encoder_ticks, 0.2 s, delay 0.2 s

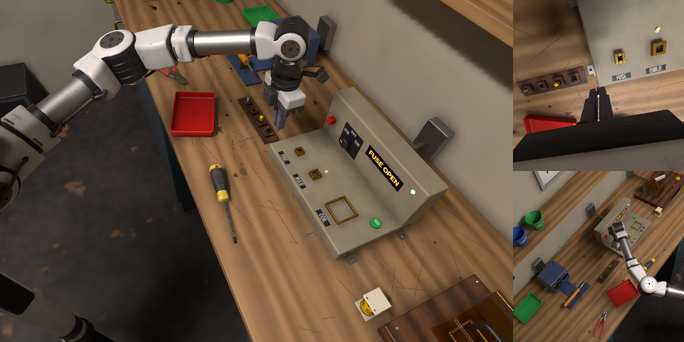R joints 10 102 81 68 82 102 145, 675 -439 113, 0 -2 -100, -71 -71 2, 5. Torso joints 593. Camera 94 -543 677, 59 15 -80, 34 -94 8
2165,3205,2967,2820,2982,3206,3697,5,593

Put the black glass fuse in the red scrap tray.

1980,3221,2965,2993,2927,3185,3703,0,593
